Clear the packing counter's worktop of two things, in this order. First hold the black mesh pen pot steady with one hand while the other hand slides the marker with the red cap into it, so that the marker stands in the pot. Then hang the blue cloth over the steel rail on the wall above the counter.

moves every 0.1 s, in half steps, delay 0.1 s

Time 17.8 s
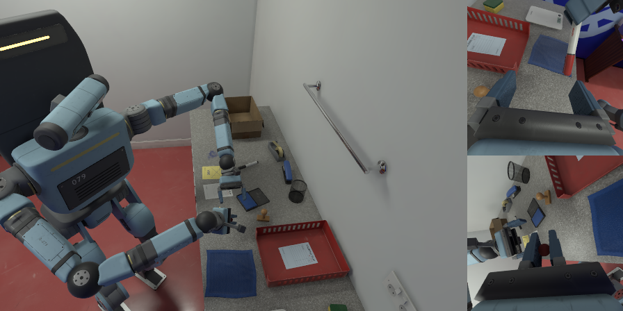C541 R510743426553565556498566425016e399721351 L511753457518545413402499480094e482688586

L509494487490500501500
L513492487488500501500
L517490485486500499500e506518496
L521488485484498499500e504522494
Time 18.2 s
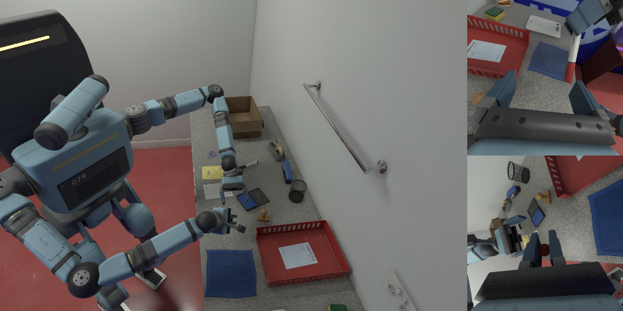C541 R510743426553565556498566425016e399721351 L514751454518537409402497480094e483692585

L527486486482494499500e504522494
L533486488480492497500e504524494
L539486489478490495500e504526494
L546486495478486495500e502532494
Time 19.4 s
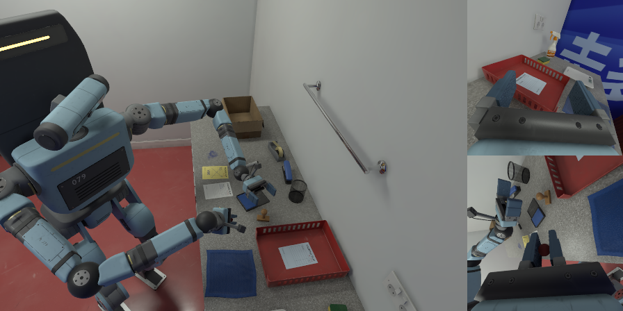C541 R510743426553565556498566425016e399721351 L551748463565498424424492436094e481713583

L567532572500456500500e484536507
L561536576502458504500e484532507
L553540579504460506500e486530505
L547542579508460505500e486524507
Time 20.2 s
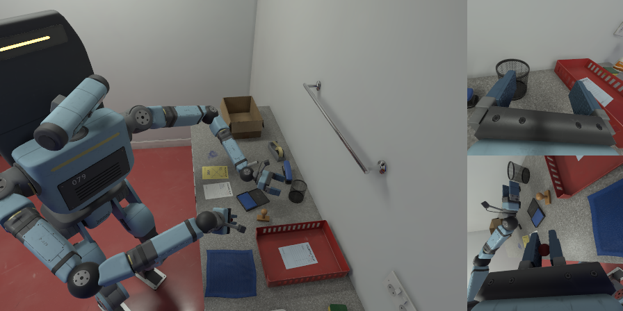C541 R510743426553565556498566425016e399721351 L573766499596511474475496403094e475725586

L513530551509480509500e490512505
L507526542507484508500e492510505
L504518530504488506500e494508502
L503510518
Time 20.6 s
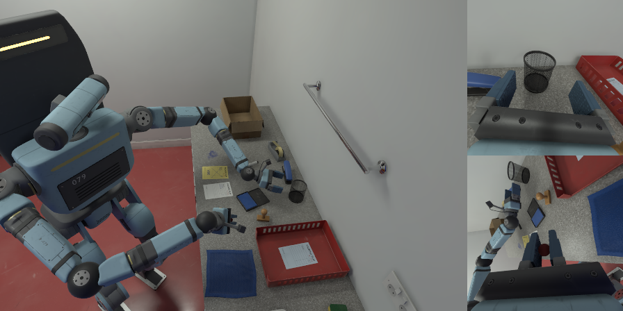C541 R510743426552565556498566425016e399721351 L574771507597517485485500401094e473727588

L500504506502496502500
hold
L500500500500500500500
hold
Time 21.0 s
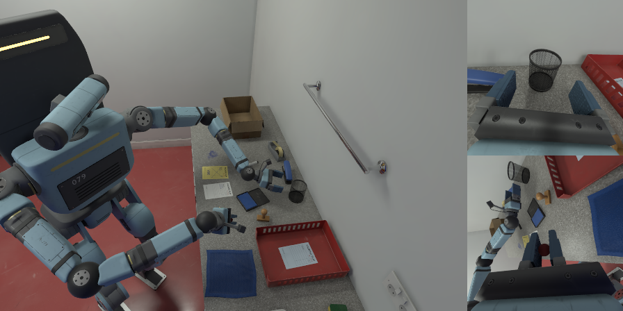C541 R510743426552564556498566425016e399721351 L575772508598518487486500401094e472727588

hold
L516512497
L536530494
L554538492
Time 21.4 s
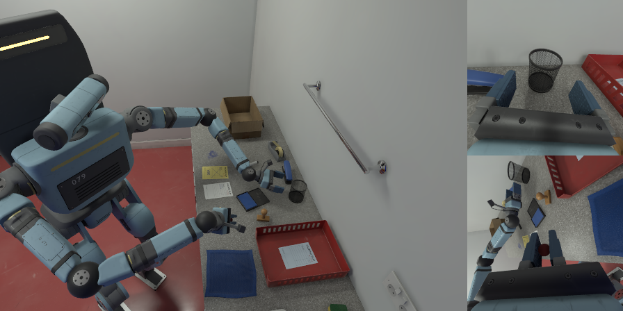C541 R510743426553564555498566425016e399721351 L580776507597518486486500401094e473730585

L566536492
L566526492
L560516492
L550508493
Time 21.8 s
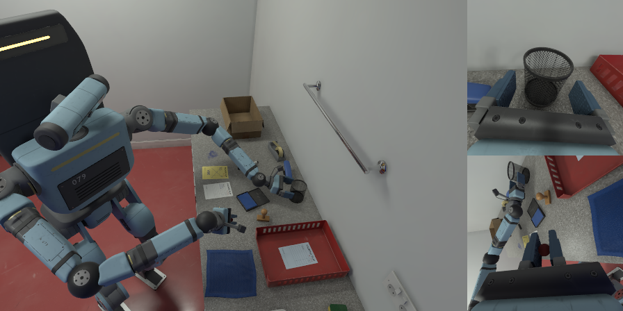C541 R510743426553565555498566425016e399721351 L594781505597518486486500401094e477738574

L538504493
L524502496
hold
hold
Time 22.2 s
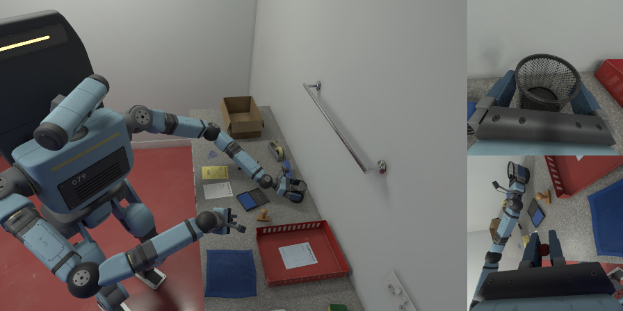C541 R510743426552565556498566425016e399721351 L598782504597518486486500401094e479740569

L498500502500500500481
hold
L500500500
hold
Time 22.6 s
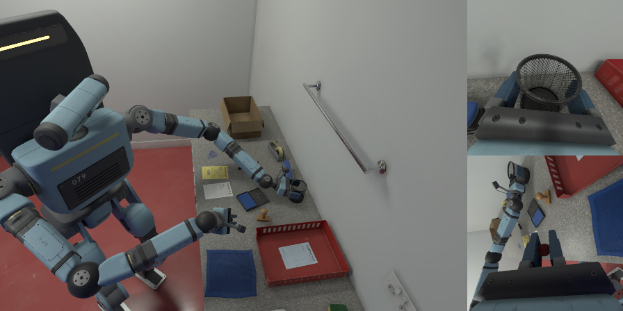C541 R510743426553565556498566425016e399721351 L598782504597518486486500401078e479740569

L500498500
L496480498500502500500
L490452495500504500500
L473430486500508500500
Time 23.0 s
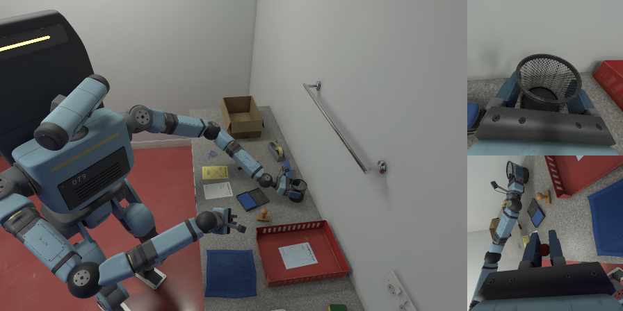C541 R510743426552565556498566425016e399721351 L596775503597518484484500401078e479737572

L454420475500514500500
L438428466500520500500
L425442459500524500500
L415458456500526500500
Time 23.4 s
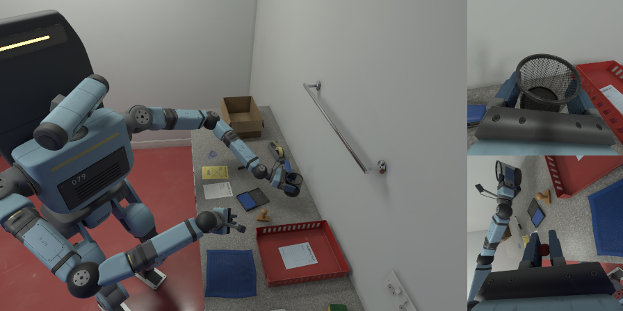C541 R510743426552564556498566425016e399721351 L582760496594518470469500405078e477726583

L409472452500530498500
L404482448500532498500
L402490448500530500500
R495496508494498496500 L402496448498530500500
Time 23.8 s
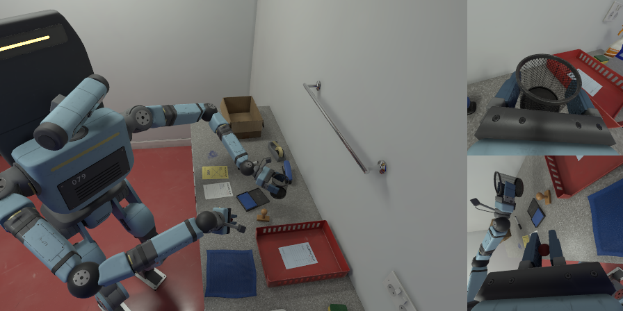C541 R510743426553565555498566425016e399721351 L560757485584517449449500414078e473720590

R485490519487492493500 L402500448500532500500
R478484530481486489500 L402502450500532500500
R474482538477484485500 L400504451500532500500
R473480542475484484500 L400508451500530500500
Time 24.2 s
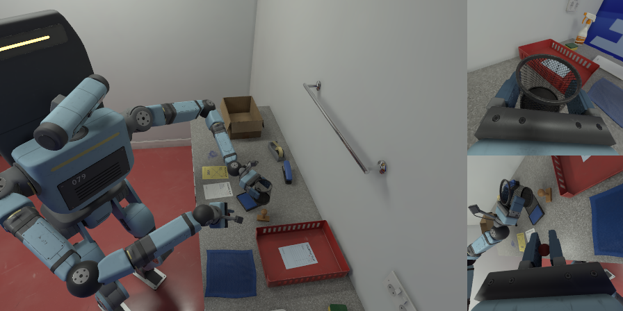C541 R505740432553567551510555417016e400716351 L541757475572517433432500427078e470718594

R473478540475482484500 L402512450500530500500
R473480540473482484500 L405520452500530500500
R473482542473482484500 L405530452500530500500e496522496
R479482544475482484500 L413548458498528500500e493536492
